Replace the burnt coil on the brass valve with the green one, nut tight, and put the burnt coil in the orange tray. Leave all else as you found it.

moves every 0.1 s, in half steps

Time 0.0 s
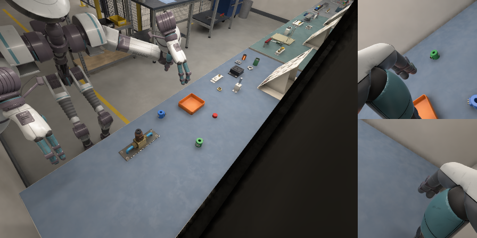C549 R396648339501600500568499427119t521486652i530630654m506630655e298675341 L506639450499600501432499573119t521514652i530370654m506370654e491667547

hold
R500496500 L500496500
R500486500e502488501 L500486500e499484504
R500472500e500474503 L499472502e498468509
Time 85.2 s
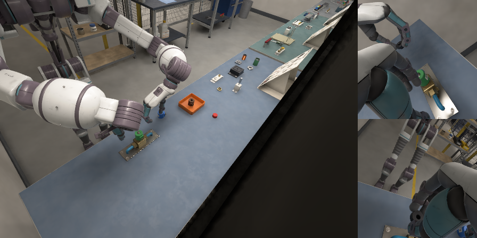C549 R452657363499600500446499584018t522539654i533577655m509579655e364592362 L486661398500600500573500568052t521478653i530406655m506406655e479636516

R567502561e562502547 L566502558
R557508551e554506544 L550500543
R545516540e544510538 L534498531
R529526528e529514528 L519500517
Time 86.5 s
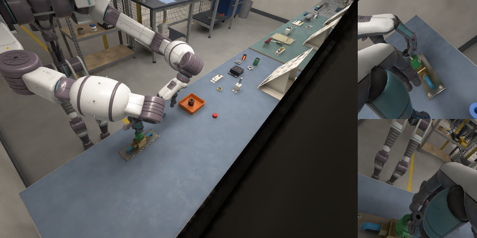C549 R466665377500600500446500584018t522539654i533577655m509579655e378597375 L498661409500600500573500568052t521478653i530406655m506406655e481634523

R498506499
R500510500
R501510498
R500512500
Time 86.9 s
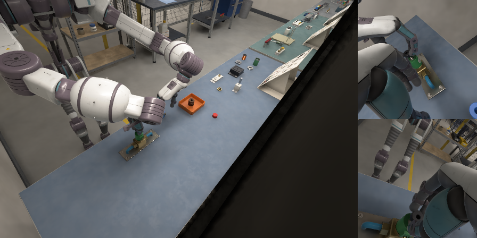C549 R466667377500600500446500584018t522539654i533577655m509579655e379598375 L498661409500600500573500568052t521478653i530406655m506406655e481634523

R500510500
R500510500
R500508500
hold
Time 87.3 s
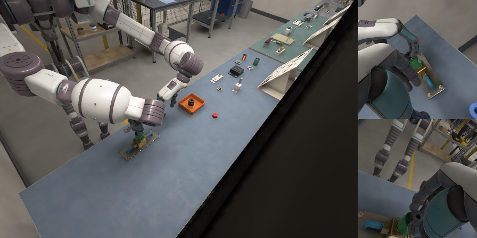C549 R466669377500600500446500584018t522539654i533577655m509579655e379599376 L498661409500600500573500568052t521478653i530406655m506406655e481634523

hold
R502500501500516500500
R500500503500534500500
R500500503500552500500e452504458
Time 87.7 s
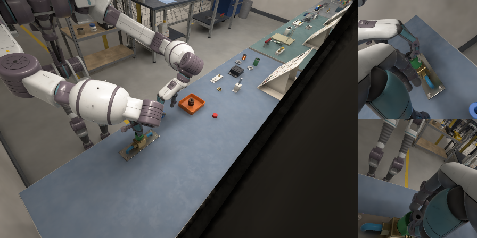C549 R466669377499600500456500590018t522539654i533577655m509579655e376600373 L498661409500600500573500568052t521478653i530406655m506406655e481634523

R502500501500568500500
R502500501498590499500e405506430
R500500500500608497500t501510497i499494498m500494498
R500500500501610496500t502511497e376496425
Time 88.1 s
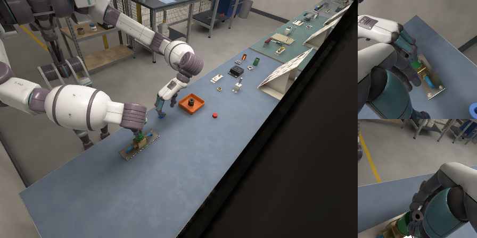C549 R466669377498600498514502599018t522539654i533577655m509578655e359601360 L498661409500600500573500568052t521478653i530406655m506406655e481634523

R500500500502602497500t502512496i499493497
R501498498502592497500t502512497e408466452
R503498500502580494500e428452462
R503498500501572496500
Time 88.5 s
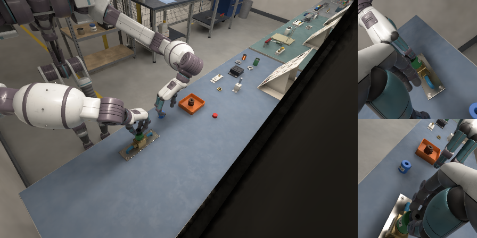C549 R466669377498600499572502569017t522539653i534577654m509577654e341594350 L498661409500600500573500568052t521478653i530406655m506406655e481634523

R503498500501566496500
R503498500500562497500e479432491
R501498498500556497500
R503498500500552497500
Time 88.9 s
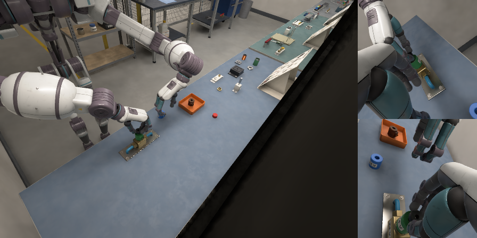C549 R466669378499600500595501531017t522539654i534576654m509576654e336581348 L498661409500600500573500568052t521478653i530406655m506406655e481634523

R502498501498550499500e502452504
R502498501500550500500e500490500
R502500501500556500500e492538494
R503500500498566499500e490578493
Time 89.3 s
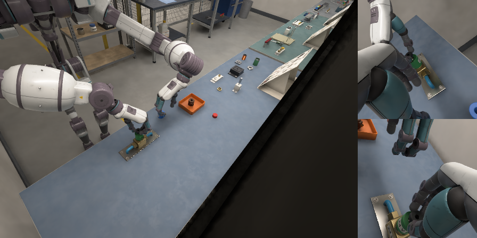C549 R466669378499600501600501494017t521539654i534576654m509576654e336578347 L498661409500600500573500568052t521478653i530406655m506406655e481634523

R503498500497572500500e497600500
R501498498497580500500e517584511
R503498500497592500500
R503498500497598500500e571524529
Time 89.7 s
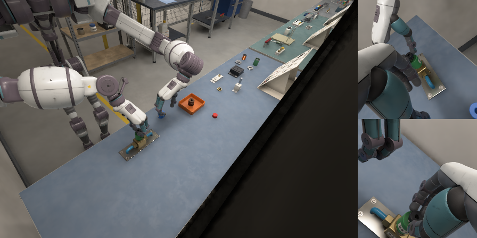C549 R466669378500600501581501442017t522539654i534576654m509576654e339594349 L498661409500600500573500568052t521478653i530406655m506406655e481633523

R503498500496570502500
R503498500496530502500
hold
hold
